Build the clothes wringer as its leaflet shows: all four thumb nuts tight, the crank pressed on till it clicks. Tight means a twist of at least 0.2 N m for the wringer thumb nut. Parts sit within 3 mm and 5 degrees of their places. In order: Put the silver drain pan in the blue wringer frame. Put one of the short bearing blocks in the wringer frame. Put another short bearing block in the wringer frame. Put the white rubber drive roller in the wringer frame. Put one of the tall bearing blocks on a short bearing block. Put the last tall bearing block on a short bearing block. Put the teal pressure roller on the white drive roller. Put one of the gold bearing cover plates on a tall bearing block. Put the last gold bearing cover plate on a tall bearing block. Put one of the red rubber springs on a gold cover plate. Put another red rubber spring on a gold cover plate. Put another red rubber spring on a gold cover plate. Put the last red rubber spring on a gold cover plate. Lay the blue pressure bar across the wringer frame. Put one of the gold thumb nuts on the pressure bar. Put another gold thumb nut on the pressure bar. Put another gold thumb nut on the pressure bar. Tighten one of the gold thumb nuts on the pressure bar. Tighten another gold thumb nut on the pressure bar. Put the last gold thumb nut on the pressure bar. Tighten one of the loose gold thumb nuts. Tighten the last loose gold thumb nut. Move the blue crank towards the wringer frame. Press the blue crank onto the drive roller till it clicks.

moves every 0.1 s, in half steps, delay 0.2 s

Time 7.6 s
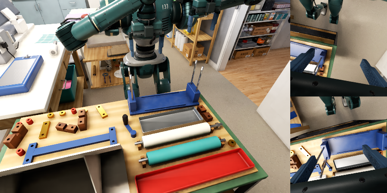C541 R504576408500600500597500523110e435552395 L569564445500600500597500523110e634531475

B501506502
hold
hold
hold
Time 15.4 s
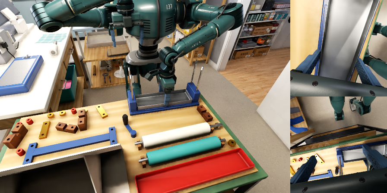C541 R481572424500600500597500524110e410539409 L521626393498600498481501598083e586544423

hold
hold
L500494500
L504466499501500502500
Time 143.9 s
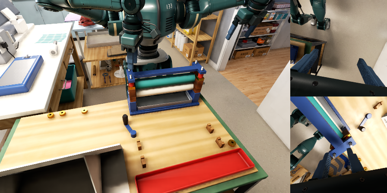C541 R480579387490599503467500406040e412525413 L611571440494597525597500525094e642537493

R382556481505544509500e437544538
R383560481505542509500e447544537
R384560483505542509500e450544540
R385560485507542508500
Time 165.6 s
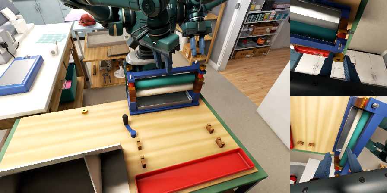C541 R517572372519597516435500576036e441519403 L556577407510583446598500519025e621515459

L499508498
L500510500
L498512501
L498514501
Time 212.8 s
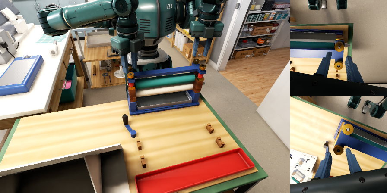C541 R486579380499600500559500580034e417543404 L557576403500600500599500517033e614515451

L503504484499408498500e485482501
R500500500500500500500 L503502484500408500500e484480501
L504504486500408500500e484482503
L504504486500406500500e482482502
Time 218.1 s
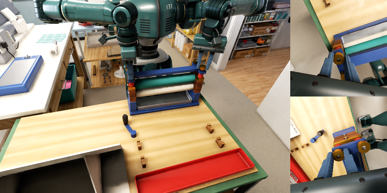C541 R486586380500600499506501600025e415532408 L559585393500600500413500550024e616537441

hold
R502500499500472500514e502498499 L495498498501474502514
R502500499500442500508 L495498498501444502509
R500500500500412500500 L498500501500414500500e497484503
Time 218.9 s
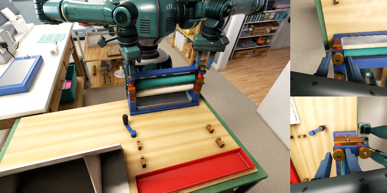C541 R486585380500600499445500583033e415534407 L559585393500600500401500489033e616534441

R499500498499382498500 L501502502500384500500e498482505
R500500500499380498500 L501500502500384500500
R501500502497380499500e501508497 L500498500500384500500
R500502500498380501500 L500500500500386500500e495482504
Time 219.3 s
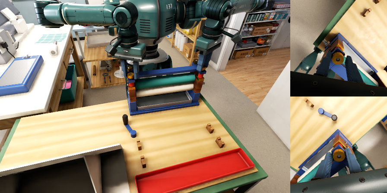C541 R486586380501600500401501511033e414537406 L559585393500600500443500418033e616531442

R499500498498382501500 L502500499500386500500
R498500501500382500500 L502500499500384500500e496480506
R500500500500382500500 L500500500500384500500
R500500500500382500500 L500500500500386500500e494478506
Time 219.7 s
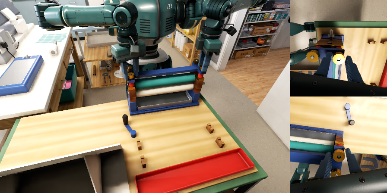C541 R486586380500600499428500431033e414539406 L559585393500600500524500403033e615527443

R500500500500382500500 L503500501501386502500
R500500500500380500500e500504500 L502500499501386502500e492478507
R500500500500382500500 L500500500500386500500
R500500500500382500500 L500498500500384500500
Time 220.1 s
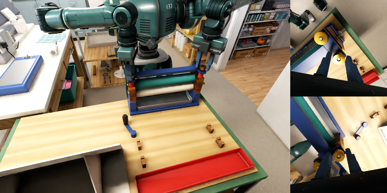C541 R486586380500600500507500400033e415541405 L559585393500600500589500454033e613523445

R500500500500382500500 L500500500500384500500e489476506
R500500500500380500500 L502500499500384500500
R500500500500380500500 L500500500500384500500e486472509
R500500500500380500500 L501500502500384500500
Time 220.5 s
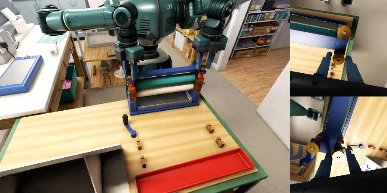C541 R486586380500600500581500442033e415543405 L559585393500600500593500536033e611518446

R500500500500382500500e498502501 L500500500500386500500
R500500500500380500500 L502500499500384500500
R500500500500382500500 L502500499500386500500e480470509
R500500500500382500500 L503500501500386500500
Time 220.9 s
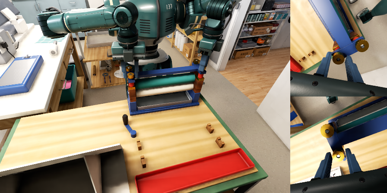C541 R486586380500600500597500526033e415544404 L559585393500600500534500594033e608513447

R500500500500388500500 L503498501500392500500
R500500500500428500500 L500500500500430500500
hold
R500500500500496500500 L500500500
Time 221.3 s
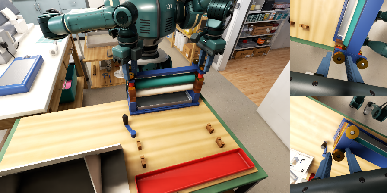C541 R486586380500600500547500588033e415546404 L559585393500600500457500590033e604508449

hold
hold
R500500500500528500479 L500500500500526500479e500500500
R500500500500558500500 L500500500500556500500
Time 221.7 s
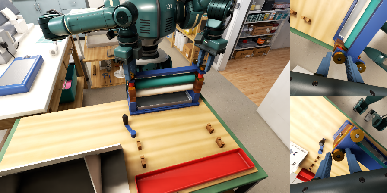C541 R486586380500600500543500590033e415546404 L559585393500600500454500589033e604507449

R500500500500588500500e499488503 L500500500500584500500
R500500500500608500500 L499500498500604500500
R500500500500616500500 L497500499500614500500e520528491
R500500500500618500500 L498500501500616500500
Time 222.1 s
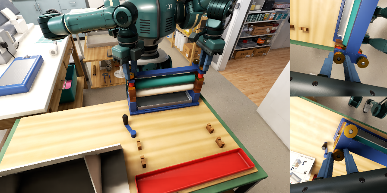C541 R486586380500600500580501560025e415544404 L559585393500600500498500600024e607511448

R501500502500620500500 L498500501500616500500e516526492
R501500502500620500500 L499500503501616502500
R501500502500620500500 L497500503501616502500e513524494
R501500502500620500500 L497500503500616500500
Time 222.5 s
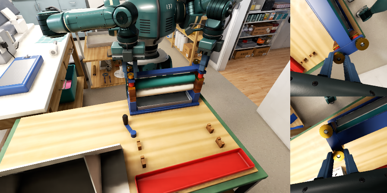C541 R486586380500600500597500477025e415543405 L559585393500600500574500568024e611517446

R501500502500620500500e499488503 L499500503500616500500e511522494
R503500501502620499500 L499500504502618499500
R503500501500620500500 L499500504502618499500e506520494
R503500501500618500500 L499500504502616499500
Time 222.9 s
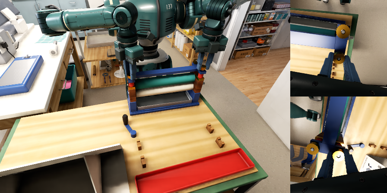C541 R486586380500600500544500410025e415541405 L559585392500600499599500489024e613522444

R502500499500618500500e499490503 L501500504502614499500
R502500499500620500500 L501500504502616499500
R502500499500620500500 L501500502500616500500e505516496
R502500499500620500500e499486504 L503500501500616500500
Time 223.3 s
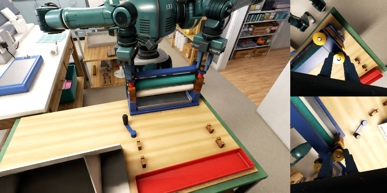C541 R486586380500600500459500409025e415539406 L559585393500600500557500418024e615527443

R502500499502620499500 L503500501499616498500
R502500499502620499500 L502500499499616498500
R502500499500618500500 L502500499499616498500e502514495
R502500499500618500500 L501500497500616500500
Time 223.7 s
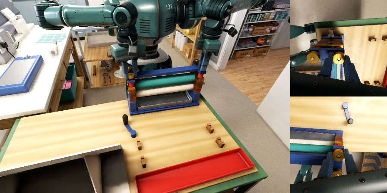C541 R486586380500600500404500473025e415537406 L559585393500600500475500403024e616531442

R502500499500620500500 L501500497500616500500e501512496
R502500499500620500500e503486503 L499500496499616498500
R502500499502618499500 L499500496497616499500
R502500499502618499500 L496498495498616501500
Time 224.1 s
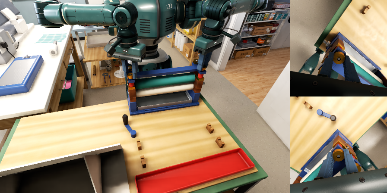C541 R486586380500600499418500557025e415535407 L559585394500600500411500455024e616534442

R502500499502618499500e501484504 L496498495498616501500e499510496
R502500499502610499500 L494498496498608501500
R502500499502572499500 L494498494498570501500
hold
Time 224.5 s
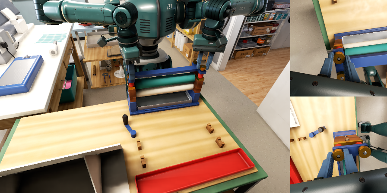C541 R486586380500600499490501600025e415532408 L559585394501600500407501537024e616537441

hold
L492498496499500503500
hold
R500500500500496500515 L492498494499496503514
R500500500500472500508 L492498494499474503509
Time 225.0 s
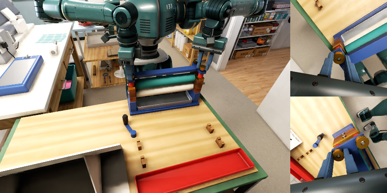C541 R486586380500600499512501599025e415532408 L560585394501600500417500555024e616538441

R500500500502444499500 L495500498498446501500e496490499
R500500500500414500500 L500502500500418500500
R501500502500392500500 L501500502500396500500e499484504
R500500500500384500500 L500500500500386500500
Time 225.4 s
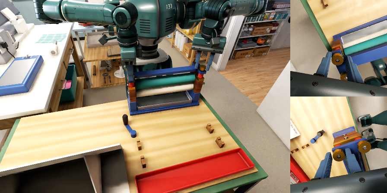C541 R486586380500600500474500597033e415533407 L559585393500600500402500522033e616536441

R500500500499382498500e497508499 L500500500500384500500e498484505
R500500500499380498500 L500500500498384501500
R500500500498380501500 L501500502500384500500e498480507
R500500500498380501500 L501500502500384500500
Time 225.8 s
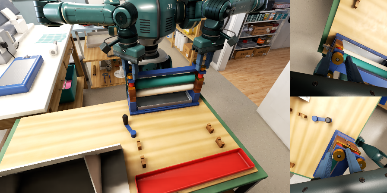C541 R486586380501600500410501543033e415535407 L559585393500600500418500442033e616533441

R500500500500382500500 L502500499500386500500
R497502499500382500500 L502500499500386500500e498484505
R499500498499380498500 L502500499500382500500
R500500500499382498500e500504500 L500500500500384500500e496480506
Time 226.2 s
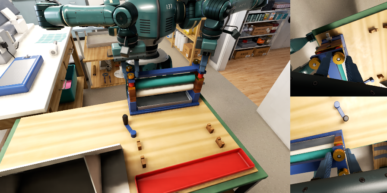C541 R486586380500600500409500458033e415538406 L559585393500600500490500400033e615529443

R500500500498382501500 L500500500500384500500
R501500502498380501500 L500500500500384500500
R501500502500380500500 L502500499500384500500e494478506
R500500500500382500500 L500500500500386500500
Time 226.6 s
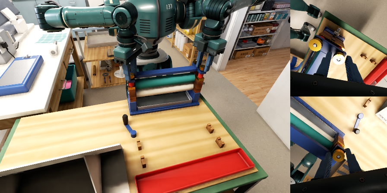C541 R486586380500600500475500403033e415540406 L559585393500600500569500428033e614526443

R499500498500382500500 L500498500500386500500
R500500500500380500500e501506497 L500500500500384500500e492476507
R500500500500380500500 L502500499500384500500
R500500500500380500500 L501500502498384501500e489472510
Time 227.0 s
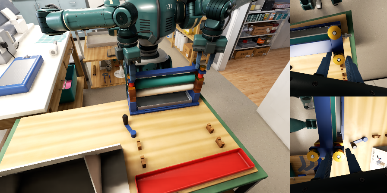C541 R486586380500600500558500418033e415542405 L559585393500600500600500504033e612521445

R500500500500382500500 L503500501500384500500
R500500500500382500500e498502501 L502500499500384500500
R500500500500382500500 L500500500500384500500
R498500501500382500500 L501500502500386500500e482470508
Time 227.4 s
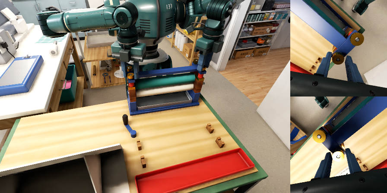C541 R486586380500600500600500493033e415544405 L559585393500600500562500578033e610516446

R500500500500380500500 L500500500500386500500
R500500500500380500500 L502498499499384498500
R500500500500388500500 L502500499500390500500e480472509
R500500500500430500500 L500500500500432500500
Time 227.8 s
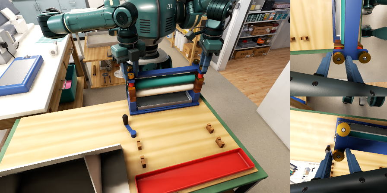C541 R486586380500600500569500572033e415545404 L559585393500600500483500598033e606510448

R500500500500474500500 L500500500500476500500
hold
hold
R500500500500528500479 L500500500500526500479
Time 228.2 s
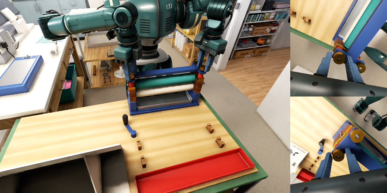C541 R486586380500600500543500590033e415546404 L559585393500600500454500589033e604507449

R500500500500558500500 L498498501500556500500
R500500500500588500500 L498500501500586500500
R500500500500606500500e499488503 L499500498500604500500e519524494
R500500500500618500500 L500500500500614500500
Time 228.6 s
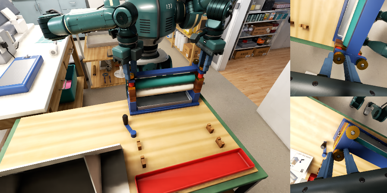C541 R486586380500600500573500568025e415546404 L559585393500600500489500599025e606511448

R500500500500618500500 L498500501500614500500e517526494
R500500500500618500500 L498500501501616502500
R500500500500620500500 L499500503501618502500e515524495
R500500500500620500500 L499500503501616502500
